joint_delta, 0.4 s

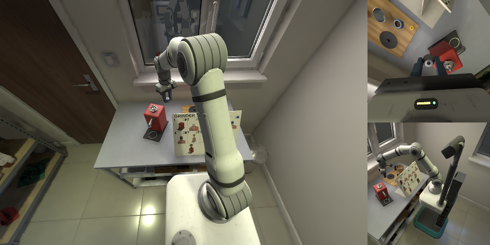R joints -22 32 89 0 60 160, 598 215 1085, -1 -1 -100, -67 74 0, 31. Torso joints 575. Base. Camera -1 146 1600, 62 -3 -78, -5 -100 0

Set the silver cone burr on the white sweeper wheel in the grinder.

R424554395504550540494
